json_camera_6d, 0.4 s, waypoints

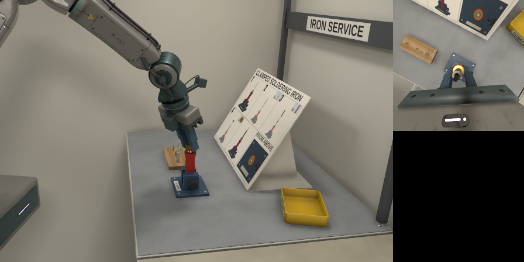R -18 35 1018, 24 79 56, 69 27 -67, 26. Camera 504, 3 -94 -33
{"arm": {"position": [-0.018, 0.035, 1.018], "rotation": [0.684, -0.552, 0.477, 0.687, 0.269, -0.675], "gripper": 0.026}}

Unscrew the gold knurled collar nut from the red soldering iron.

{"arm": {"position": [-0.015, 0.035, 1.017], "rotation": [-0.092, -0.679, 0.728, 0.992, -0.003, 0.123], "gripper": 0.000}}
